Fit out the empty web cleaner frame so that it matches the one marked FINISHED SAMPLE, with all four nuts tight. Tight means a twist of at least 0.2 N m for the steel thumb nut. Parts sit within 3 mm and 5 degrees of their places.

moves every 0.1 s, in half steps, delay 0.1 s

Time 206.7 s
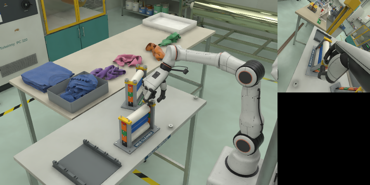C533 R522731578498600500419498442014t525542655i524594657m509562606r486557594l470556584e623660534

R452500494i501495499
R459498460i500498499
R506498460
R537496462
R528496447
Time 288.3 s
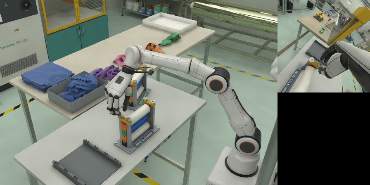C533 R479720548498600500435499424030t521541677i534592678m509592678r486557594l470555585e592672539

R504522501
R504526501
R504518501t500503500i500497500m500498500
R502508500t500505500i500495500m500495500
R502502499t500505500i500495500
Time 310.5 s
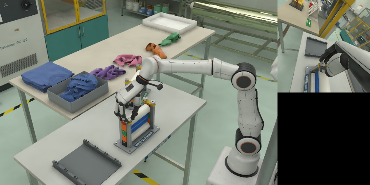C533 R489726539500600499407499464014t518548676i534583678m508585678r486557591l470556582e616661528

R502498500502548500500t509527491i497486495m500486494r500500496l501501496
R501498502502550500500t511530489i496486495m499484493r500501496l500501497
R501498502502550500500t513530489m499483493r500501496l500501497
R503498503502550500500r500501496l500501497
R502498500502550500500t514527491i497487495m500486494r500501496l500501497
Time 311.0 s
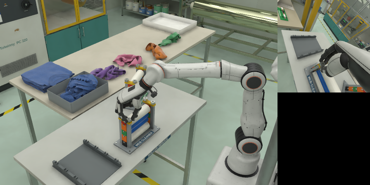C533 R489726539500600499400500508013t514549676i534581678m509584678r486558585l470558576e624659524

R502498500502546500500t515530489i497486494m499485493r499501496l500501497
R501500502500530498500i497486495r499501497
Rr499502498
Rt512530489
R503500503
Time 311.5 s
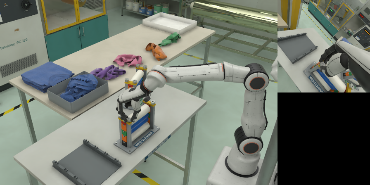C533 R489726539498600500406498533013t518549676i534580678m510585678r486559580l469559573e625659523

R503500503499506498500
R503500505499524498500t513530489m498483492r500502499
R503500505499540496500
R502502507499532496500
hold
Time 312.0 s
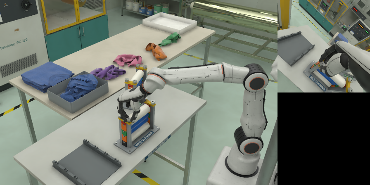C533 R489726539499600501413499549012t519549676i535580678m508585678r486561579l469559573e624659522

R503500505499506498500
hold
hold
R502500507499522498500
R502502509499542498500
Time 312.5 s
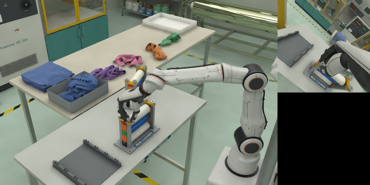C533 R489726539500600500415499553012t520549676i535581678m508584678r486561579l469559573e623659522

R502500507500550498500
R502500507500546498500
R502500507500530498500t513530489
hold
hold
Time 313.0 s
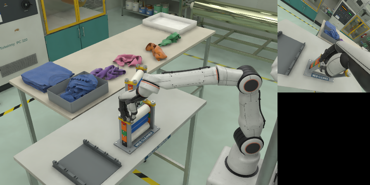C533 R489726539500600500437500578012t518548676i535580678m508584678r486561579l469559573e617660521

R504500507500526498500t515531488
R504500507500544498500
R504500507500534498500
hold
R504502507500506498500t517531488i495486494
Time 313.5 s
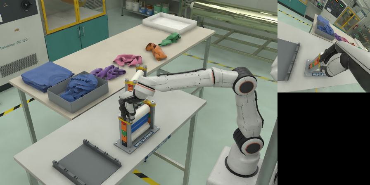C533 R489726539500600500454500589012t518548676i535580678m508584678r486561579l469559573e612662520

hold
hold
R502498500500500500500
Rt518532488
R503498503
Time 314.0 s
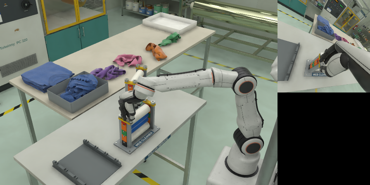C533 R489726539500600501453499588012t518548676i534580678m508584678r486561579l469559573e612662519

hold
R502498500500500500500
hold
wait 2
R502498500500500500500
hold
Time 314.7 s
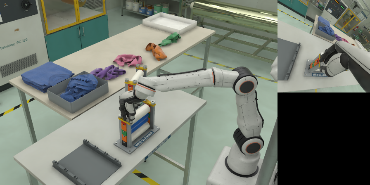C533 R489726538500600501452499587013t518548676i534580678m508584678r486561579l469559573e612662519

hold
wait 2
Rt511518495i498492497m500491496l499500500
Rt501502500i500499500m500499500r501500500
Rt500499500i500501500m500501500
Rt501499500i500502500m500501500
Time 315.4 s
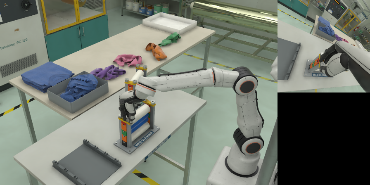C533 R489726538500600501451499587015t517547677i535581678m508585678r486561579l468559572e612662519

Rt501498500i499502500m500501500r499500500l501500500
Rt501498500i500503500m500502500
Rt502495500i500508500m500505500r499497503l502498503
Rt503497500i499509499m501506499r500498505l501499505
Rt503499500i499506500m501503500r500496507l502496506
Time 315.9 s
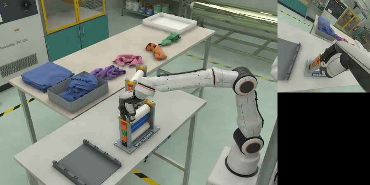C533 R489726538500600501451499587025t518542677i534588678m508590678r486559581l469558574e612662519

Ri500501500m501499500r500499508l501498507
Rr500499506l500500505
Ri500499500r500500506l500501504
Rr500500503l501500503
Rr500500503l501500502
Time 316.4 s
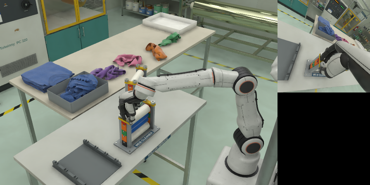C533 R489726538500600501451499587026t521542677i534590678m509590678r486557592l469556583e612662519

Rl501500501
R507490506500502500500t501498500i500502500m500502500
R513472516499502498500
R524464529499486498500i500501500
R540472545498460500500
R553486553498446500500
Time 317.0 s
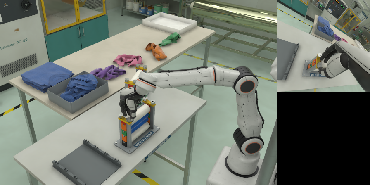C533 R491722541501600500449500586030t521541677i534592678m509592678r486557594l470556584e615661520

R553492553498444501500
R547496549500448502500
R542496546499454504500
R538496539500460502500
R536496536500462502500
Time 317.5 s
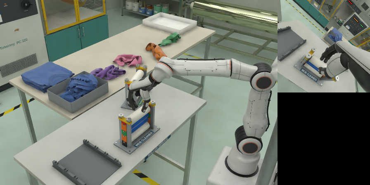C533 R503720555501600500414501552030t522541677i534592678m509592678r486557594l470556584e634658522

R534498536500464502500
R534498536498466501500
R534498536498466500500
R532496535500464500500
R532496535500462500500
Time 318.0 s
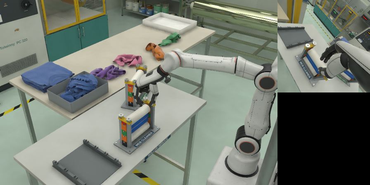C533 R511720564500600500402500519030t522541677i534592678m509592678r486557594l470556584e639658521

R536498538498460500500
R538500539498460500500
R536502538498462500500
R532504535498466500500
R525506525499474498500
